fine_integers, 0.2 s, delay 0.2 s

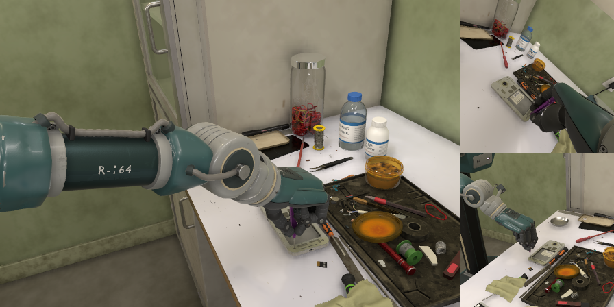R 612 -345 57, 12 8 -99, 96 24 13, 0, tips 15 40 124, 24 56 126, 6 51 124, -10 41 61, -21 40 55. Camera 398 -757 447, 26 83 -49, 94 -33 -8
61172,-34528,5676,19001,24351,2052,0,1493,3963,12390,2450,5558,12569,606,5070,12444,-963,4100,6140,-2131,4046,5513

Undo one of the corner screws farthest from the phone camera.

61167,-34778,5234,13531,28128,2067,0,1498,4245,12306,2366,5272,12475,610,5044,12433,-969,4109,6128,-2066,4014,5561
